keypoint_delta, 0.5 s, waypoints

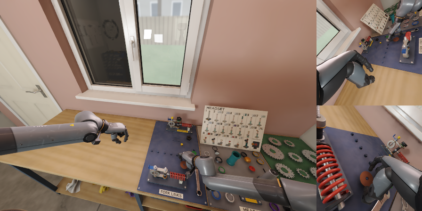R 174 709 337, 0 100 0, -35 0 94, 31, tips 17 14 110, 27 79 110, 6 44 75, -13 40 66. L -201 496 366, 1 100 0, -78 1 -62, 3, tips 17 -32 123, 25 -60 125, 6 -44 75, -13 -40 66. Base. Camera 728, 0 58 81, 100 0 0

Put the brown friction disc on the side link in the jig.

R498509502503500496499500504t500500500i500500500m500500500r500500500 L500500500496500497503500503t500500500i500500500m500500500r500500500 B500500500
